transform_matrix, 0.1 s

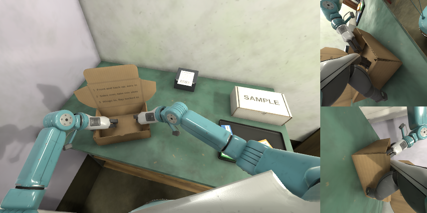R 510 -53 28, 64 -1 -76, 6 100 4, 24, tips 15 29 123, 21 69 124, 4 66 123. L 511 145 24, 44 10 -89, 0 99 11, 80, tips 15 1 124, 20 -93 125, 4 -94 126. Base. Head -15 52. Camera 110 -20 615, 60 -16 -79, -26 -97 0
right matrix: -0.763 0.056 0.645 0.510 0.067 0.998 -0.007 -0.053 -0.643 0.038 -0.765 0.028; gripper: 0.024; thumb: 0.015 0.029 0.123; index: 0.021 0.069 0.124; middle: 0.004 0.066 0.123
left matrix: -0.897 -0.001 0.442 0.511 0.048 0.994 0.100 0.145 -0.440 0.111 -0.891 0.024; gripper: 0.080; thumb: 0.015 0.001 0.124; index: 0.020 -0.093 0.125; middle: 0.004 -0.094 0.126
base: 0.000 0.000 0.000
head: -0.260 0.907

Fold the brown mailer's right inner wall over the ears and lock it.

right matrix: -0.762 0.053 0.645 0.510 0.067 0.998 -0.003 -0.054 -0.644 0.041 -0.764 0.029; gripper: 0.000; thumb: 0.017 0.051 0.116; index: 0.020 0.053 0.120; middle: 0.004 0.059 0.122
left matrix: -0.897 -0.005 0.442 0.510 0.050 0.992 0.113 0.146 -0.439 0.124 -0.890 0.017; gripper: 0.079; thumb: 0.015 0.000 0.125; index: 0.021 -0.094 0.125
base: 0.000 0.000 0.001
